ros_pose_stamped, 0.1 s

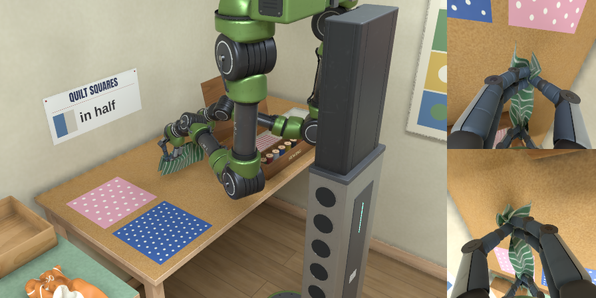R 561 -79 143, 34 0 -94, -94 -1 -34, 0, tips 0 -21 143, 12 -8 142, -12 -7 143. L 562 90 143, 34 0 -94, 94 0 34, 0, tips 0 20 143, 12 6 144, -12 6 144. Base. Camera -569 1048 965, 58 -66 -48, -76 -65 -4
right_pose: {position: {x: 0.5606, y: -0.0786, z: 0.1427}, orientation: {x: -0.699, y: 0.694, z: -0.122, w: 0.122}}
right_gripper: {position: 0.0000}
right_thumb: {thumb_x: 0.0000, thumb_y: -0.0211, thumb_z: 0.1427}
right_index: {index_x: 0.0115, index_y: -0.0080, index_z: 0.1420}
right_middle: {middle_x: -0.0115, middle_y: -0.0069, middle_z: 0.1432}
left_pose: {position: {x: 0.5624, y: 0.0896, z: 0.1431}, orientation: {x: 0.696, y: 0.697, z: 0.121, w: 0.123}}
left_gripper: {position: 0.0000}
left_thumb: {thumb_x: 0.0000, thumb_y: 0.0196, thumb_z: 0.1427}
left_index: {index_x: 0.0115, index_y: 0.0061, index_z: 0.1435}
left_middle: {middle_x: -0.0115, middle_y: 0.0064, middle_z: 0.1435}
base: {forward: 0.0000, left: 0.0000, turn_left: 0.000}

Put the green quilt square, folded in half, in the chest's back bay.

right_pose: {position: {x: 0.5833, y: -0.0795, z: 0.1232}, orientation: {x: -0.695, y: 0.690, z: -0.143, w: 0.143}}
right_thumb: {thumb_x: 0.0000, thumb_y: 0.0020, thumb_z: 0.1323}
right_index: {index_x: 0.0115, index_y: -0.0218, index_z: 0.1333}
right_middle: {middle_x: -0.0115, middle_y: -0.0224, middle_z: 0.1331}
left_pose: {position: {x: 0.5854, y: 0.0906, z: 0.1246}, orientation: {x: 0.692, y: 0.693, z: 0.142, w: 0.144}}
left_thumb: {thumb_x: 0.0000, thumb_y: -0.0041, thumb_z: 0.1317}
left_index: {index_x: 0.0115, index_y: 0.0228, index_z: 0.1330}
left_middle: {middle_x: -0.0115, middle_y: 0.0226, middle_z: 0.1330}
base: {forward: 0.0001, left: -0.0002, turn_left: 0.000}
